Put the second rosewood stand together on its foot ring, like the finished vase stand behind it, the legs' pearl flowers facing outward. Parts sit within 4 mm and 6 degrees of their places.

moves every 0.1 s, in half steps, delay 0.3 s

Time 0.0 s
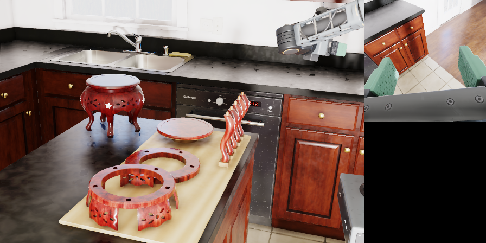C520 R621560605581520556557496418094e639522523

hold
B501500504
B505500515
B511500532
R496500499 B517501548
B521501560
B524501568
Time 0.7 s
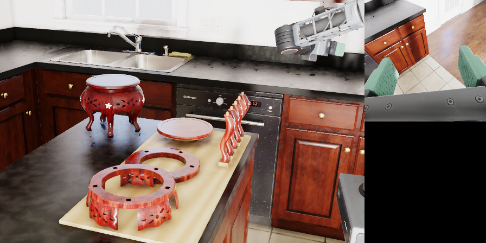C520 R618560604579520558559496420094e638522523

R498500499 B525502573
B526502576
B526502574
B524502566
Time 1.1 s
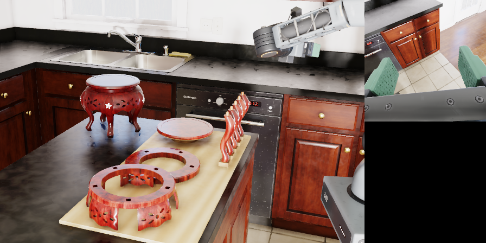C520 R594560597568520570572496431094e629523521

B520501558
B516501546
B511501532
R502500501 B506500516
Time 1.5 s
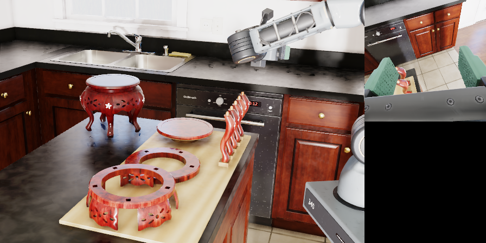C520 R567561583552520583585496448094e618523515

R503500502 B503500499
B505500484
B509500469
R499500502 B514500454
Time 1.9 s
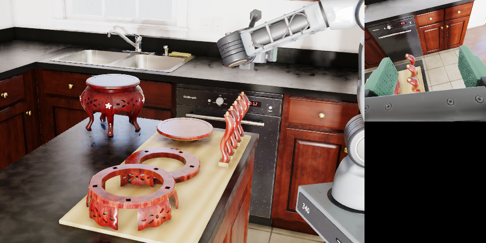C520 R559560576545520587589496455094e613523512

B518499442
R500500503 B521499433
B523499427
B525499422
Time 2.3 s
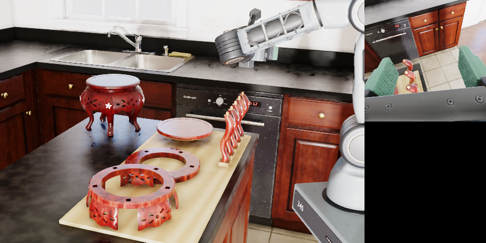C520 R561560582553520582584496446094e610522513

B525498419
B525498420
R502500501 B523498425
B521499434
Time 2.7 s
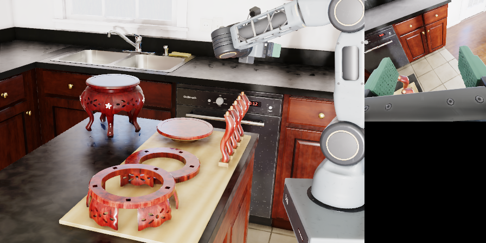C520 R567560595569520569571496430094e601522517

B518499444
B514499456
R498500499 B510500469
B505500484
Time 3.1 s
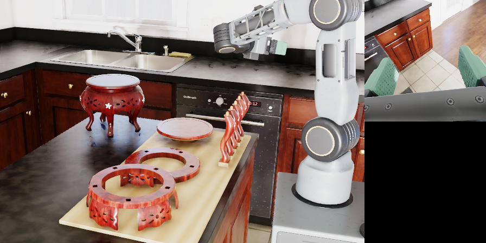C520 R576560606582520554556496417094e593522522

R498500499
hold
hold
hold
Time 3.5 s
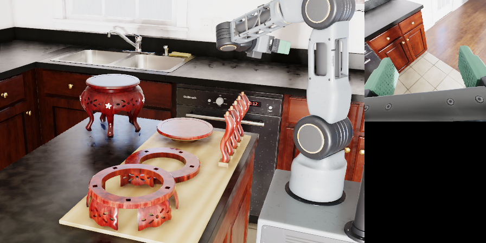C520 R580561609586520547549496413094e590522526

R486508485495510511460 B500500500
R475516470490522522460
R465518463489528526460
R465518463489528526500
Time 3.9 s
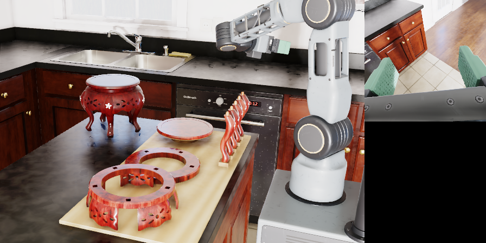C520 R580561609586520547548496413094e590523526

R465518463490526528500
R465516463492526529460
R465516463494528530500
R465516463494528530500
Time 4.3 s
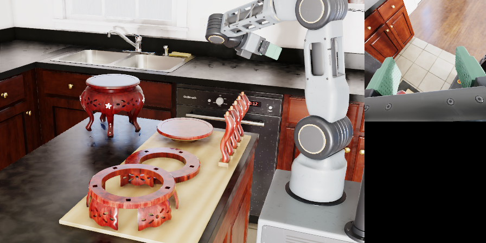C520 R573564602587540528532496405081e586523528

R462516464497528529500
R462516464499528529500
R462516464499528529500
R464514465499526529500
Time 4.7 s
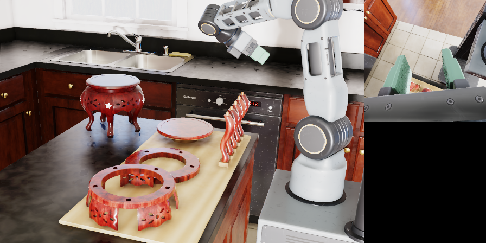C520 R565568594581558509514497401045e584524530

R462514466501526530500
R460516467504528529500
R460518467505528528500
R461518468507526529500
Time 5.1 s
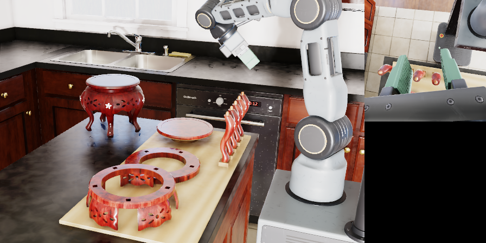C520 R557571586567574495495498400045e584524530

R464518468508526530500
R464520468509528529500
R463524469509528529500
R465528473510526527500
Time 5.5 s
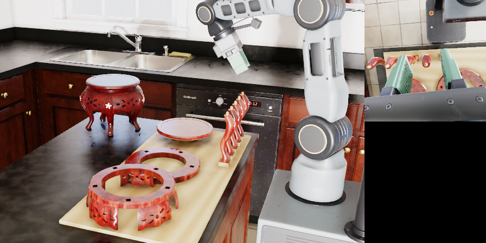C520 R549575580549586487476499403045e585523529

R472532478513526526500
R480536483513526524500
R490524490509516516500
R495510497503506507500
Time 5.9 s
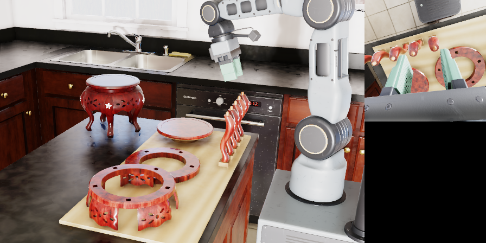C520 R542580574528595487457500409045e589522524

hold
hold
R504542498
R508584496500502500500
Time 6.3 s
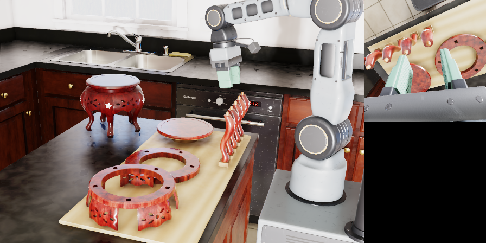C520 R540584572518598489449500414045e593522521

R508606496
R506600495
R507590493
R509576494
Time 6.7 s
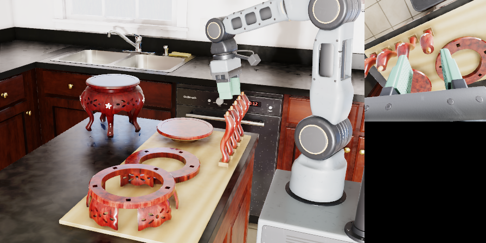C520 R540595571518598489448500415045e592522522

R508560496
R505544496
R501524498
hold
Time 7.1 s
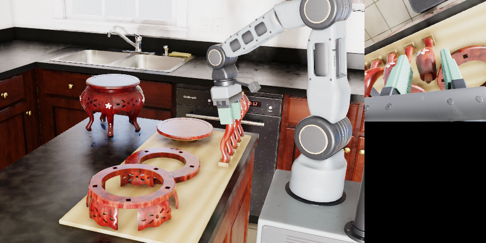C520 R542613570518598489448500415045e588523526

hold
R502498501500500500460
R500500500500500500460
R500500500500500500460
R500500500500500500460
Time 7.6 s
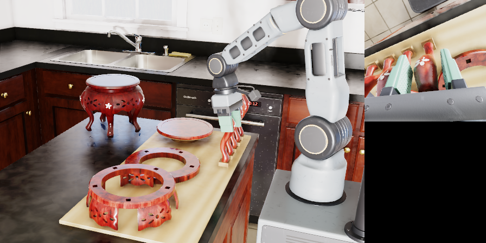C520 R542618570518598489448500415045e586523527

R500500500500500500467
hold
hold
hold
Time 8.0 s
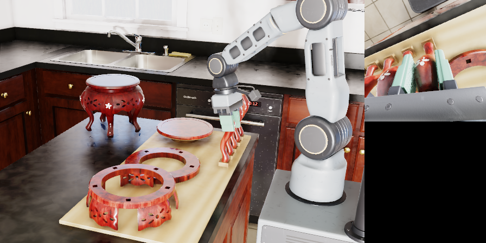C520 R543618570518598489448500415030e586523527

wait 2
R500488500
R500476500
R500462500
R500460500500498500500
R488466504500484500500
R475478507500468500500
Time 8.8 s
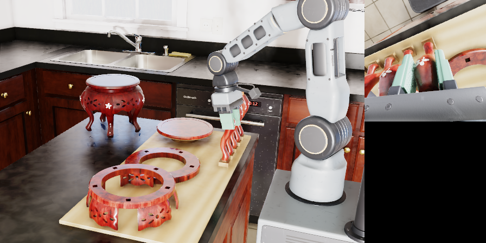C520 R542615570518598489448500415031e587523526

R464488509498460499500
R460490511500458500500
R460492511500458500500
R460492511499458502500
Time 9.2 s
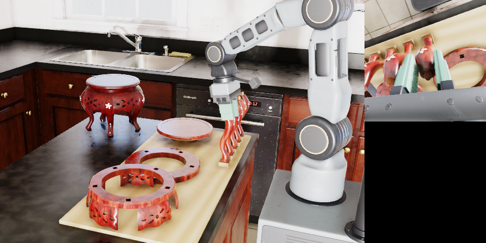C520 R540609570519598491458500409027e588523525

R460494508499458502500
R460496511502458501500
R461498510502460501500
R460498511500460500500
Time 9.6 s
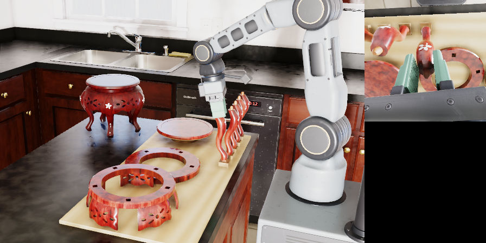C520 R532608573521598497486500401025e583523528

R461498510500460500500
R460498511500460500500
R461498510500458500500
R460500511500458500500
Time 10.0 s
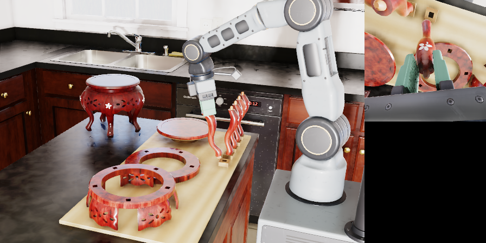C520 R524607575521598503516500401025e578525530

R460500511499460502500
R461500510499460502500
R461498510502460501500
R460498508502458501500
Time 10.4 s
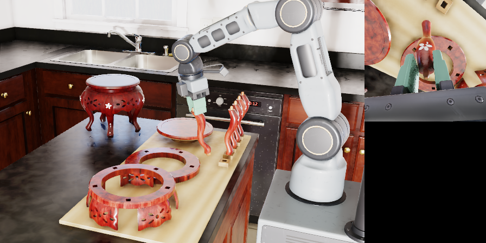C520 R516607577519598509544500410025e574526532

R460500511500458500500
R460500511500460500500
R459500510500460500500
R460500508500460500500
